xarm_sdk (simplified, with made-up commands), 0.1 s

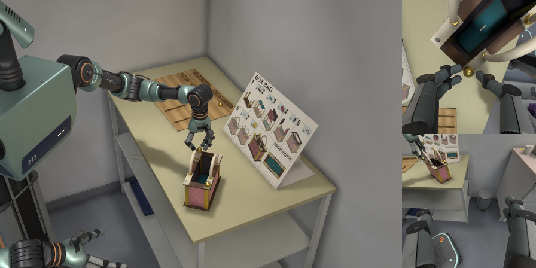R 411 -152 217, 50 71 -50, 82 -58 0, 126, tips 0 -75 146, 12 74 147, -12 74 147. L 431 441 144, 0 0 -100, -61 -79 1, 25, tips 0 21 145, 12 -21 146, -12 -21 146. Base. Camera 935 -774 1251, -30 73 -62, 92 39 1
right.set_servo_cartesian([411.3, -151.8, 216.6, -179.5, -60.0, 54.2])
right.set_gripper_position(850)
right.move_thumb(0.0, -74.9, 145.6)
right.move_index(11.5, 73.7, 146.7)
right.move_middle(-11.5, 73.7, 146.7)
left.set_servo_cartesian([431.3, 441.3, 143.7, 179.7, 0.0, -37.8])
left.set_gripper_position(168)
left.move_thumb(0.0, 21.0, 145.1)
left.move_index(11.5, -20.8, 146.1)
left.move_middle(-11.5, -21.3, 146.2)
base.move(0.0, 0.0, 0.0)

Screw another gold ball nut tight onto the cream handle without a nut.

right.set_servo_cartesian([411.4, -152.0, 216.3, -179.6, -59.9, 54.3])
right.move_index(11.5, 73.6, 146.8)
right.move_middle(-11.5, 73.6, 146.8)
left.set_servo_cartesian([432.9, 440.7, 141.7, 179.6, 0.0, -12.8])
left.set_gripper_position(171)
left.move_thumb(0.0, 22.0, 145.1)
left.move_index(11.5, -20.7, 146.1)
left.move_middle(-11.5, -21.3, 146.0)
base.move(0.0, 0.1, 0.0)
